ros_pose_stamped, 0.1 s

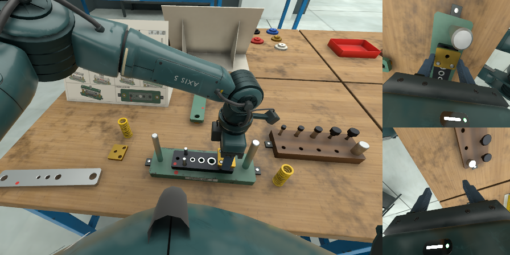R 270 -500 1042, 0 -1 -100, 95 -32 0, 76. L 363 -121 921, 0 0 -100, -99 17 0, 54. Base. Head -5 48. Camera 108 -7 1326, 67 -6 -74, -9 -100 0
right_pose: {position: {x: 0.2700, y: -0.5002, z: 1.0419}, orientation: {x: 0.813, y: 0.582, z: -0.003, w: 0.002}}
right_gripper: {position: 0.0763}
left_pose: {position: {x: 0.3629, y: -0.1210, z: 0.9214}, orientation: {x: 0.643, y: -0.766, z: 0.000, w: 0.000}}
left_gripper: {position: 0.0536}
base: {forward: 0.0000, left: 0.0000, turn_left: 0.000}
head: {pan: -0.087, tilt: 0.837}

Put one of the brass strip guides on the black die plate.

right_pose: {position: {x: 0.2699, y: -0.5002, z: 1.0419}, orientation: {x: 0.813, y: 0.582, z: -0.003, w: 0.002}}
left_pose: {position: {x: 0.3629, y: -0.1210, z: 0.9164}, orientation: {x: 0.643, y: -0.765, z: 0.000, w: 0.000}}
left_gripper: {position: 0.0436}
base: {forward: -0.0001, left: 0.0002, turn_left: 0.000}
